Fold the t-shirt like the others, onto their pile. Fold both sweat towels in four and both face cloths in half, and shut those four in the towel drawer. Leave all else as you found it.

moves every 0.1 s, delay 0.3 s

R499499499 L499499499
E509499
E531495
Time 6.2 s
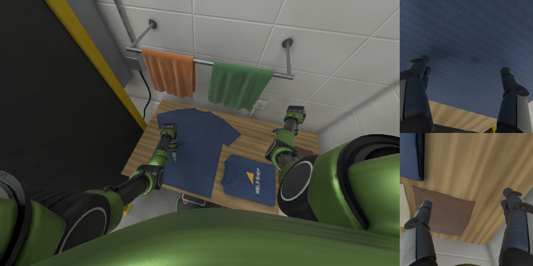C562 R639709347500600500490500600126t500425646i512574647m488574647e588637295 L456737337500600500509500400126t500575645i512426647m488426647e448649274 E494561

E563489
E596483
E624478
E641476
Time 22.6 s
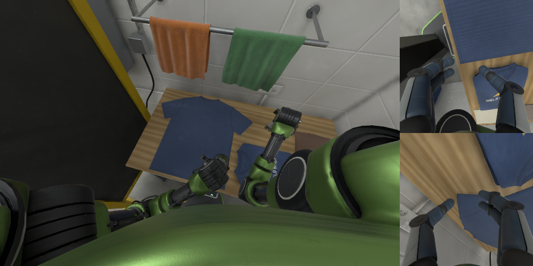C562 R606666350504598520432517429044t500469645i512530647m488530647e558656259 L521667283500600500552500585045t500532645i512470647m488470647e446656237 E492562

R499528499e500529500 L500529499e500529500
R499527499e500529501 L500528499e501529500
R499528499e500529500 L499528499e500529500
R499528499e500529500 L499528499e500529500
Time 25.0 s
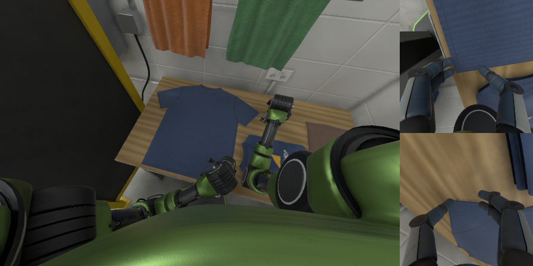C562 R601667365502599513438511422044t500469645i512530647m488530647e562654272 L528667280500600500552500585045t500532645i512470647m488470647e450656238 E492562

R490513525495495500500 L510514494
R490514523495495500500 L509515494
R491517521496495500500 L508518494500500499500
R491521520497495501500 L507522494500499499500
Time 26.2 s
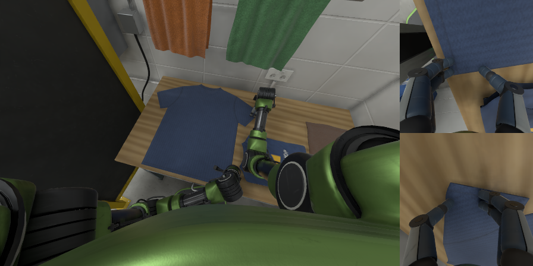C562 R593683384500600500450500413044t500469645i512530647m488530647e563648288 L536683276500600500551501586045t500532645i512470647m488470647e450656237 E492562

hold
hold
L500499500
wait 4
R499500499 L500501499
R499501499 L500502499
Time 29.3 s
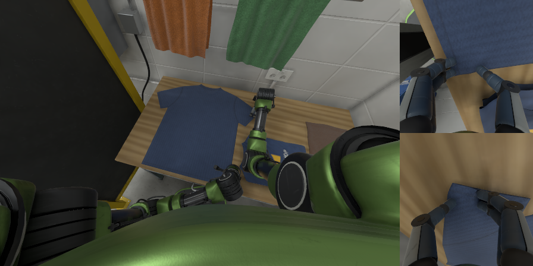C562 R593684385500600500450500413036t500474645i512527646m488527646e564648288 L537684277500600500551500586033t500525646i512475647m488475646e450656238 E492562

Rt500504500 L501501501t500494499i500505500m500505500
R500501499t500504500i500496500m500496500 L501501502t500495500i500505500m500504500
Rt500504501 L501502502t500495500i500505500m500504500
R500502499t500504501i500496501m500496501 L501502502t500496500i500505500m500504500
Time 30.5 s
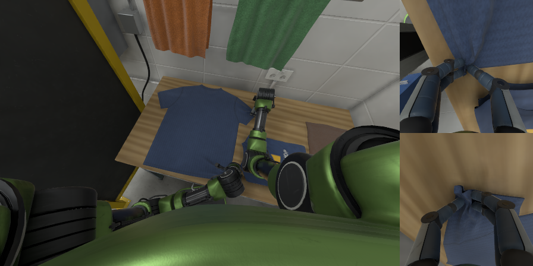C562 R593684385500600500450500413010t500488646i512515647m488516647e564648288 L538684279500600500551500586003t500509646i512489647m488489646e452656239 E492562

Rt500505500i500495500m500494500 Lt500490495i500507497m500506497
Rt500506500i500494500m500494500 Lt500478488i500516492m500516493
Rt500501499i500494499m500493499 Lt500468479i500525487m500523487
Ri500495499m500498499 L499502499t500465476i500527485m500526486
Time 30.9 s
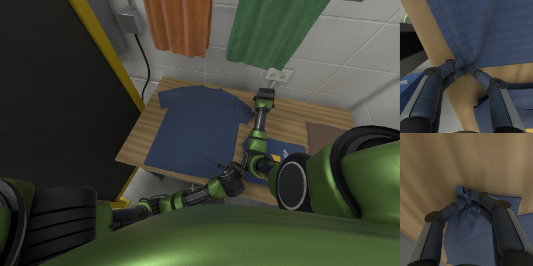C562 R593684385500600500450500413003t500492646i512511647m488513647e564648288 L539684280500600500551500586001t500509647i512490647m488491647e453656239 E492562

R500503499t500516492i500488494m500487494 Lm500525486
Rt500528485i500479490m500479490 Lt500466477i500527486
Rt500535477i500473485m500472485
hold
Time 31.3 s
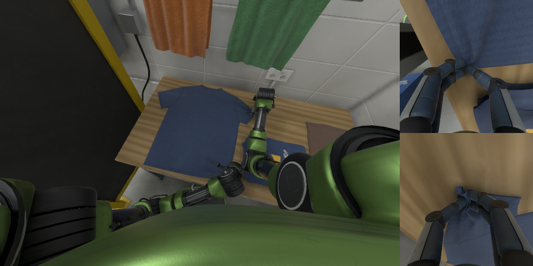C562 R593684385500600500450500413001t500492646i512509647m488511647e564648288 L539684280500600500551500586000t500508646i512490646m488492646e452656239 E492562

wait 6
R494493500502499498500 L497497500500500499500
R489484501504499496500 L494492501499499498500
R482476503506498494500 L491488501499498497500
R478473503508497493500 L489486501499498497500
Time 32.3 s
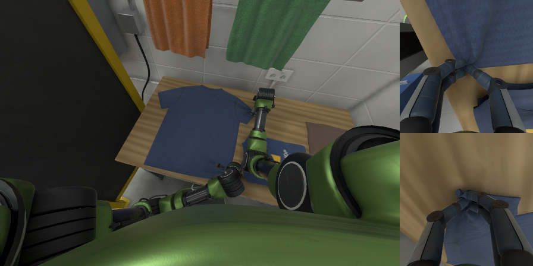C562 R593684385500600500450500413000t500495645i512509647m488510647e564648288 L539684280500600500551500586000t500508646i512490647m488492646e452656239 E492562

R476473504509496493500 L488487501498498496500
R474475504509496492500 L488488502498498496500
R473477505509496492500 L488489502498497496500
R472478505509496491500 L487489503498497496500
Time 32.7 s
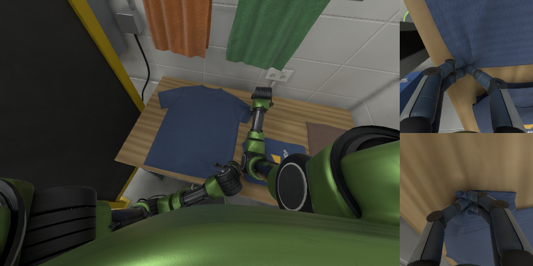C562 R588677386506600507453509412000t500495645i512509647m488510647e560649285 L536680280503600499550500587000t500508646i512490647m488493646e450656238 E492562

R471479505510495490500 L486489503498497496500
R469480505510495490500 L486489503497497496500
R469482505510495490500 L487489502498497496500t500471479m500516491
R469483506510495490500 L486491502498497496500m500515491
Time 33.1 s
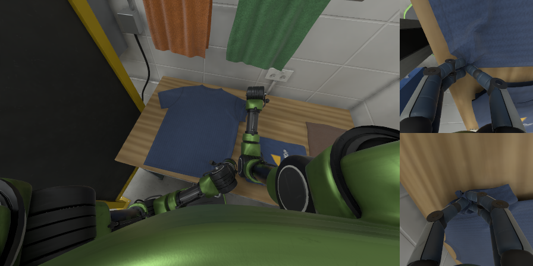C562 R581671388513598515457520412000t500495645i512509647m488509647e557650283 L533677281507600497547500588000t500508646i512490647m488493646e448656237 E492562

R469485506510494490500 L486492502498498496500
R469485506510494489500 L485493503497498496500
R469487505510494489500 L486493503497497496500
R469488505510494489500 L485494503497497496500
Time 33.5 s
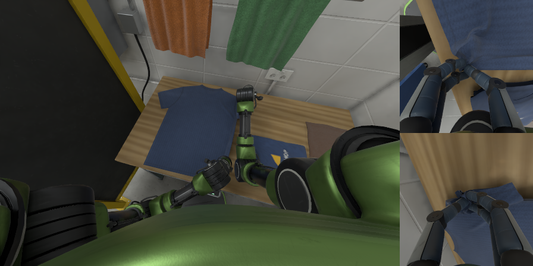C562 R571665390524593528466535413000t500495645i512509647m488509646e553652279 L529674282512599494544500590000t500504644i512491646m488501643e444656235 E492562

R469490505510493489500 L486494502497497496500
R470491506509493490500 L486495502497497496500
R478494504506495492500 L490496501
hold
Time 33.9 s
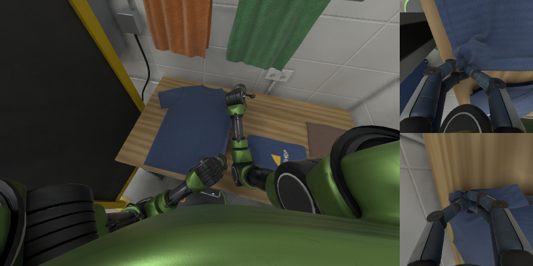C562 R562661392532586539476547415000t500495645i512509647m488509646e550653276 L524672283517598491542501591000t500504644i512491646m488501643e441656234 E492562

R495499500502499498500 L498499500500500499500
hold
hold
hold
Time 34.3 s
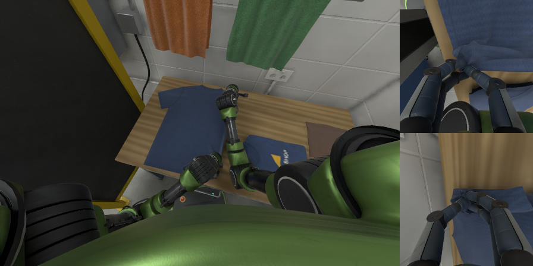C562 R556659394537581546485554417000t500495645i512509647m488509646e549653275 L522671284520597489540502592000t500504644i512491646m488501643e439656232 E492562

hold
hold
hold
R501499500
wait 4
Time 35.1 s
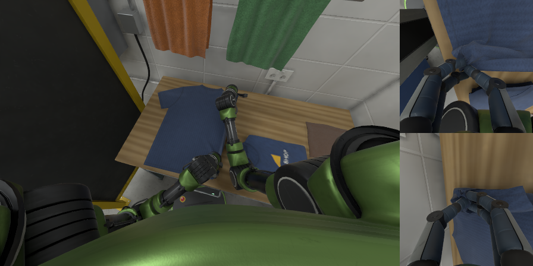C562 R555659394537580547485555418000t500495645i512509647m488509646e549653274 L521671284520597489540502592000t500504644i512491646m488501643e439656232 E492562

R490497501499499497500 L496499499499499498500
R480495504497498494500 L493498499498498496500
R471494506496497492500 L490497500498497495500
R468495507496496491500 L489498500498496495500
R467497507496496490500 L488498500498496495500
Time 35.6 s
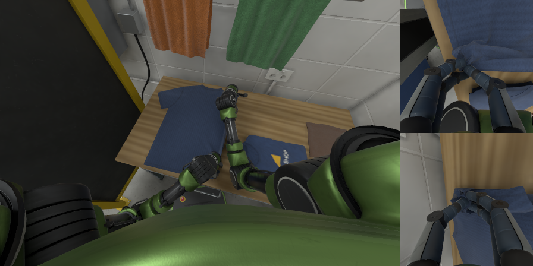C562 R555659395537580547485555418000t500495645i512509647m488509646e549653275 L521671284521597489540502592000t500504644i512491646m488501643e439656232 E492562

R468498507497496490500 L488499501497496495500
R468501507496497491500 L487501501497497495500
R468503507496497491500 L486502502497497495500
R468505507496497492500 L486503502498497495500
